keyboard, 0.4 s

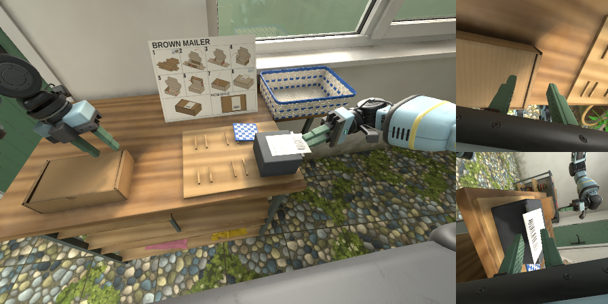R 232 385 358, -92 24 -32, -24 -97 -4, 26. L -325 355 304, 26 96 3, 95 -26 18, 48. Base. Head -10 50. Camera 476, 0 77 64, 100 0 0

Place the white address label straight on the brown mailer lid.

R> x23
